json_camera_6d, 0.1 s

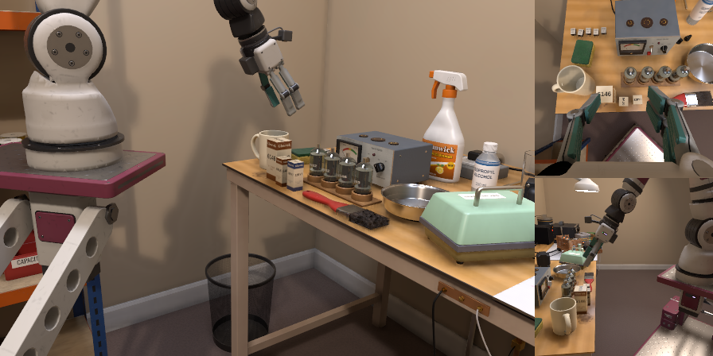R 36 -171 1022, 41 76 51, 52 27 -81, 74. Camera 333, 2 -96 -29
{"arm": {"position": [0.036, -0.171, 1.022], "rotation": [0.753, -0.596, 0.279, 0.517, 0.273, -0.812], "gripper": 0.074}}

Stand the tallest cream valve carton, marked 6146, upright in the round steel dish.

{"arm": {"position": [0.010, -0.160, 1.063], "rotation": [0.769, -0.540, 0.341, 0.538, 0.260, -0.802], "gripper": 0.074}}
